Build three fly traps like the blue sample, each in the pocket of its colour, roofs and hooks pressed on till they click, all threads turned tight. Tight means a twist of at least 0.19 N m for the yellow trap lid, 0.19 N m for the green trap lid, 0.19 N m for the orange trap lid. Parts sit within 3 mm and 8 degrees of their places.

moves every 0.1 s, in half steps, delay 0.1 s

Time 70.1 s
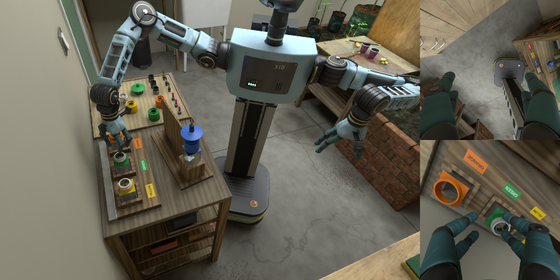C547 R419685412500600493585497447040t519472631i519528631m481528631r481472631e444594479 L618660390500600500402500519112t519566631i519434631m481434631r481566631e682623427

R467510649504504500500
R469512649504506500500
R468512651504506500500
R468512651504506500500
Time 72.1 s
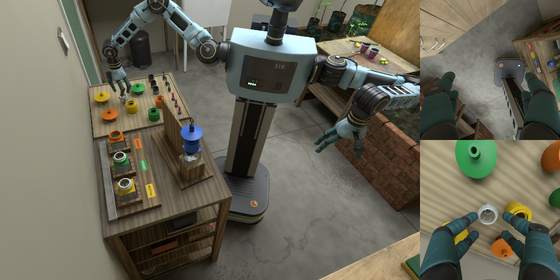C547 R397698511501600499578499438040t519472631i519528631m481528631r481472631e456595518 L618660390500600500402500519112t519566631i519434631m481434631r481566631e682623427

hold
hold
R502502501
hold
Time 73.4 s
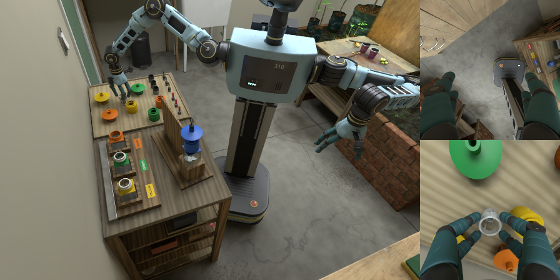C547 R397706512501600500578499438025t519480631i519521631m481521631r481478631e453600518 L618660390500600500402500519112t519566631i519434631m481434631r481566631e682623427

Rt500518492i500472487m500472487r500528487
Rt500527485i500460474m500460474r500539475
Rt500527485i500461474m500460473r500539474
Ri500461473r500539473
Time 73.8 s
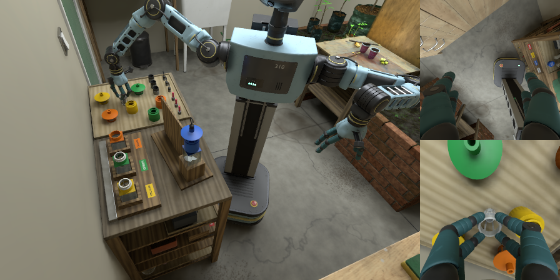C547 R397706512501600500578499438015t520485629i519516630m481516630r481484630e453600518 L618660390500600500402500519112t519566631i519434631m481434631r481566631e682623427

hold
Rt498525486i500462474r500539474
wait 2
R501476498t498524487i500463475m500462474r500538475
R502450490
R507420468
R513402443e532440491
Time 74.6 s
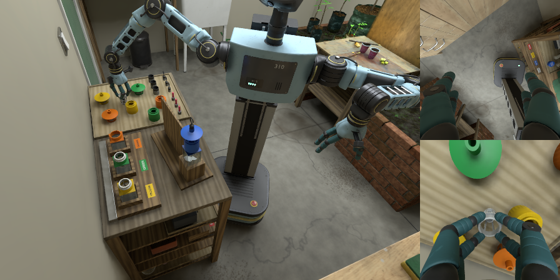C547 R397704511501600500578499438014t520485629i519515630m481516630r481484630e454598518 L618660390500600500402500519112t519566631i519434631m481434631r481566631e682623427

R518404410e527440481
R522416388e520446472
R526434370e509454463
R525448361e500464457
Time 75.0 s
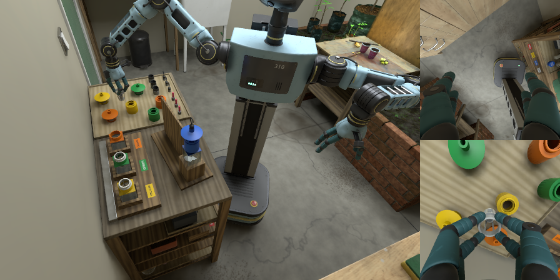C547 R399690500500600500578500438014t520485629i519515630m481516630r481484630e458589515 L618660390500600500402500519112t519566631i519434631m481434631r481566631e682623427

R527458355i500463476m500463475r500537476e493474454
R528466354
R529470352
R530472350
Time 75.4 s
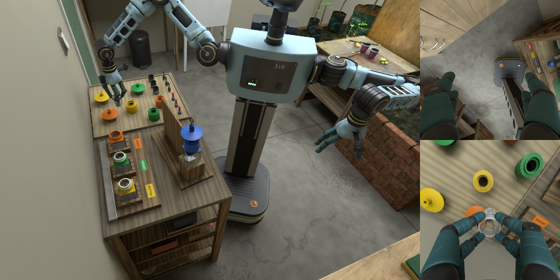C547 R402682478500600501578500438014t520485629i519515630m481516630r481484630e458584508 L618660390500600500402500519112t519566631i519434631m481434631r481566631e682623427

R530474350
R529476352
R528480358
R527484366
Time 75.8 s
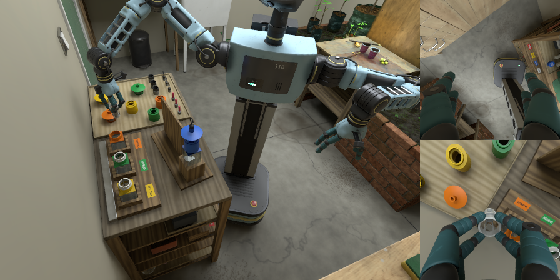C547 R406678455500600501578500438014t520485629i519515630m481516630r481484630e454583498 L618660390500600500402500519112t519566631i519434631m481434631r481566631e682623427

R522492390
R517498416
R512504444
R508506464
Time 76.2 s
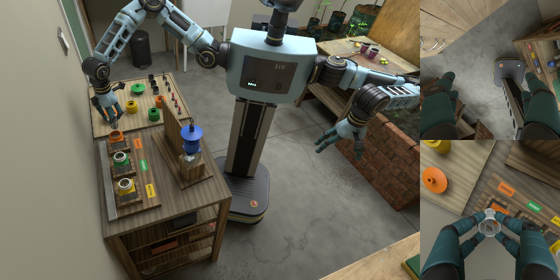C547 R409676436501600501578500438014t520485629i519515630m481516630r481484630e451584489 L618660390500600500402500519112t519566631i519434631m481434631r481566631e682623427

R506510481
R504512491
hold
hold
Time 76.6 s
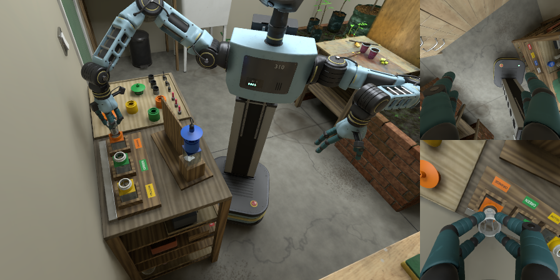C547 R410678432501600500578499438014t520485629i519515630m481516630r481484630e449586486 L618660390500600500402500519112t519566631i519434631m481434631r481566631e682623427

R501502503
R501500503
hold
hold
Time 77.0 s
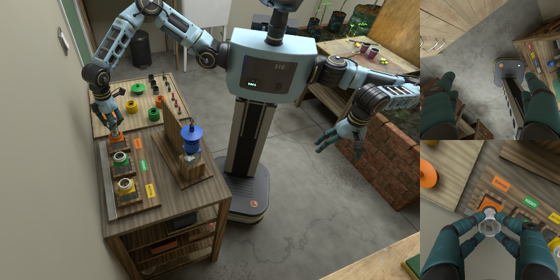C547 R410679431501600500578499438014t520485629i519515630m481516630r481484630e449586486 L618660390500600500402500519112t519566631i519434631m481434631r481566631e682623427

R501512503
R501528503
R501540503
R499546502
R501546503
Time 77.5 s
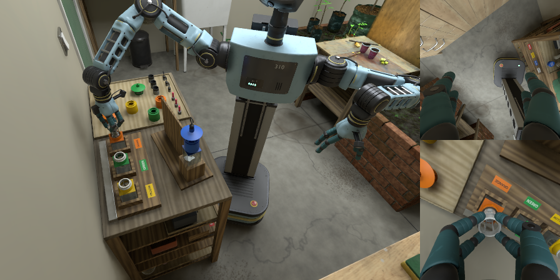C547 R410682431501600500578499438014t520485629i519515630m481516630r481484630e448588485 L618660390500600500402500519112t519566631i519434631m481434631r481566631e682623427

R502544501
R504536502
R501528503
R501516503
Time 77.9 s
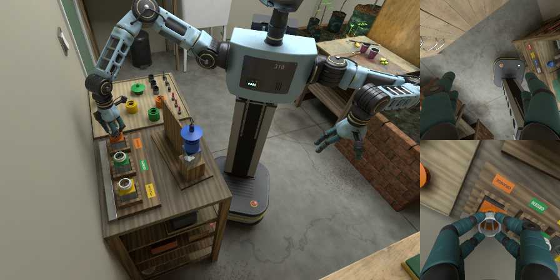C547 R410689431501600500578499438014t520485629i519515630m481516630r481484630e446591484 L618660390500600500402500519112t519566631i519434631m481434631r481566631e682623427

hold
hold
hold
Rt499523488i500464477m500464476r500536477
Rt499516493i500473486m500473485r500528486
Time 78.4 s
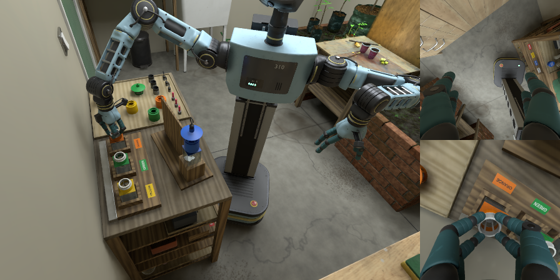C547 R410691431501600500578499438014t520485629i519515630m481515630r481484630e445592483 L618660390500600500402500519112t519566631i519434631m481434631r481566631e682623427

Rt499501499i500493497m500493497r500508497
Rt499490502i500509501m500509501r500492501
Rt499488502i500512501m500511501r500490501
Rt499488502i500513501m500513501r500489501
Rt499494501i500507501m500507501r500493501
Rt499499500i500502500m500502500r500498500
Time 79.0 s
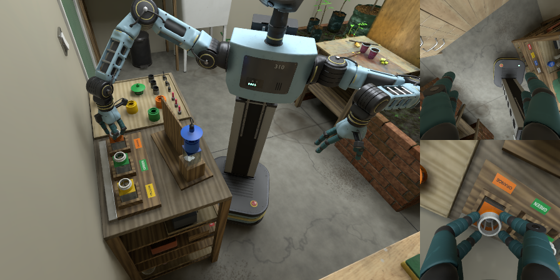C547 R410692431501600500578499438034t519474631i519525630m481524631r481476631e445592483 L618660390500600500402500519112t519566631i519434631m481434631r481566631e682623427

R502496501i500499500
R502480501m500499500r500501500
R503462503t500505500i500496500m500495500r500504500
R508454512i500496500
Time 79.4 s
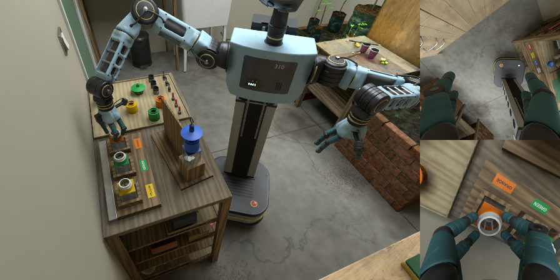C547 R410691431501600500578499438037t518473631i519527631m481527631r481473631e445592483 L618660390500600500402500519112t519566631i519434631m481434631r481566631e682623427

R518458525t500505500i500496500m500495500r500504500
R527472544500498500500t500505500i500496500m500495500r500504500
R538486559t500503500i500496500r500504500
R539496562500498500500t500504499i500494499m500494499r500506499
